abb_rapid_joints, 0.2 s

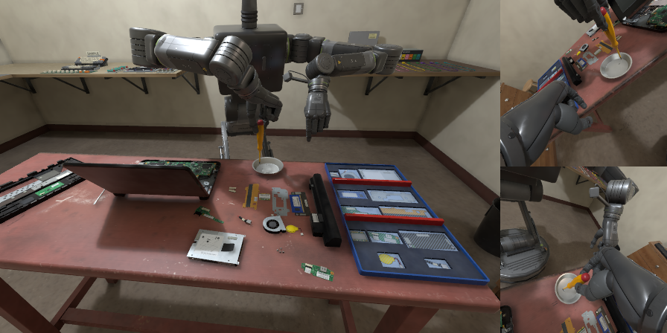R joints 109 22 -100 69 140 -83 -76, 508 -44 148, -12 -1 -99, -50 87 5, 8, tips 15 30 124, 15 61 126, 7 45 63, -10 43 56, -22 41 51. L joints 93 53 -88 131 51 -71 63, 449 134 78, 0 0 -100, -94 34 0, 9, tips 15 -30 125, 15 -64 126, 6 -43 75, -10 -40 66, -21 -39 60. Torso joints 175. Base. Camera 1098 -164 399, -83 12 -54, 16 99 -2
T_ROB_R: MoveAbsJ [108.7,21.9,-99.7,68.5,139.8,-82.5,-76.2], vmax, fine, tool0;
T_ROB_R: g_MoveTo 7.6;
T_ROB_R: Set_thumb [15.0,30.4,124.5];
T_ROB_R: Set_index [15.4,60.9,125.7];
T_ROB_R: Set_middle [6.7,45.1,62.8];
T_ROB_R: Set_ring [-10.0,43.2,55.9];
T_ROB_R: Set_little [-22.0,41.5,51.3];
T_ROB_L: MoveAbsJ [92.5,53.3,-88.4,131.1,51.0,-71.1,63.5], vmax, fine, tool0;
T_ROB_L: g_MoveTo 9.2;
T_ROB_L: Set_thumb [15.4,-29.6,124.7];
T_ROB_L: Set_index [15.0,-64.3,125.8];
T_ROB_L: Set_middle [6.3,-43.4,74.7];
T_ROB_L: Set_ring [-9.7,-40.2,66.4];
T_ROB_L: Set_little [-20.8,-39.2,59.7];
Set_torso [175.0];
Set_base [0.0,0.0,0.0];

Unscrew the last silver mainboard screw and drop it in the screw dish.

T_ROB_R: MoveAbsJ [108.7,22.1,-99.7,68.6,139.8,-82.7,-76.4], vmax, fine, tool0;
T_ROB_R: g_MoveTo 0.0;
T_ROB_R: Set_thumb [15.7,40.2,122.1];
T_ROB_R: Set_index [16.9,50.9,123.1];
T_ROB_R: Set_middle [6.6,45.1,63.2];
T_ROB_R: Set_ring [-10.2,42.5,56.5];
T_ROB_R: Set_little [-21.6,41.5,51.3];
T_ROB_L: MoveAbsJ [92.5,53.0,-88.4,131.1,50.9,-71.2,63.7], vmax, fine, tool0;
T_ROB_L: g_MoveTo 9.3;
T_ROB_L: Set_thumb [15.4,-29.2,124.3];
T_ROB_L: Set_index [14.7,-64.2,125.8];
T_ROB_L: Set_middle [6.1,-43.5,74.2];
T_ROB_L: Set_ring [-9.8,-39.5,65.8];
T_ROB_L: Set_little [-21.1,-39.2,59.0];
Set_base [0.0,-0.1,0.0];
